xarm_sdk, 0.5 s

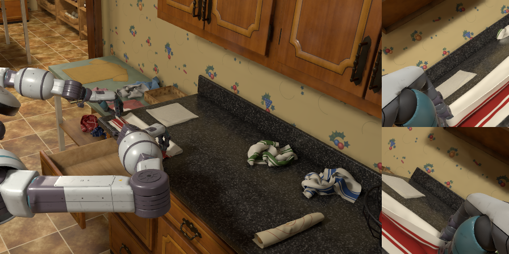R 815 -56 961, 46 11 -88, 86 20 47, 0, tips 22 52 153, 30 67 155, 5 58 153. L 815 325 951, 45 -11 -88, -86 21 -47, 0, tips 13 -52 153, 30 -57 153, 9 -69 158. Base. Camera -137 -1414 1957, 56 68 -47, 79 -61 6
right.set_servo_cartesian([815.3, -56.0, 960.7, 151.7, -0.1, 103.5])
right.set_gripper_position(0)
right.move_thumb(21.9, 52.2, 153.2)
right.move_index(30.2, 66.5, 155.3)
right.move_middle(4.8, 57.9, 152.9)
left.set_servo_cartesian([814.9, 325.4, 951.5, -152.2, 0.0, -104.0])
left.set_gripper_position(0)
left.move_thumb(13.3, -52.0, 152.6)
left.move_index(29.7, -57.3, 153.1)
left.move_middle(9.3, -68.6, 158.1)
base.move(0.0, 0.0, 0.0)

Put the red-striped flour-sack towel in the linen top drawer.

right.set_servo_cartesian([805.6, -56.8, 950.7, 148.9, -0.4, 103.5])
right.set_gripper_position(1)
right.move_thumb(25.1, 84.6, 138.3)
right.move_index(28.2, 42.6, 144.4)
right.move_middle(6.7, 49.6, 148.2)
left.set_servo_cartesian([805.3, 326.4, 942.1, -149.7, 0.2, -104.0])
left.set_gripper_position(4)
left.move_thumb(25.4, -86.8, 137.7)
left.move_index(28.1, -38.4, 143.7)
left.move_middle(6.4, -50.0, 148.9)
base.move(-0.1, 0.0, 0.0)
